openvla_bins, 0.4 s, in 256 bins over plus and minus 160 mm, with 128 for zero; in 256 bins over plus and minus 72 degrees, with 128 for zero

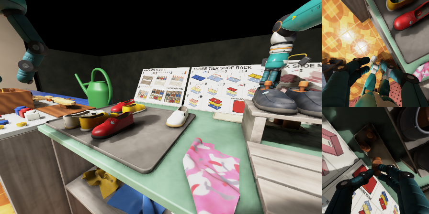R 450 -63 480, 3 95 32, -87 18 -46, 7, tips 0 -11 144, 12 13 145, -12 12 146. L -248 -53 183, 0 96 27, 90 -11 41, 24, tips 0 21 146, 12 -20 146, -12 -20 146. Base. Head 0 15. Camera 204, 0 -97 -26

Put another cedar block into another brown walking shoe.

156 85 65 127 151 136 0 128 126 129 128 130 129 128 130 130 128 128 128 128 128 128 50 128 128 128 128 128 128 128 128 128 128 128 128 128 128
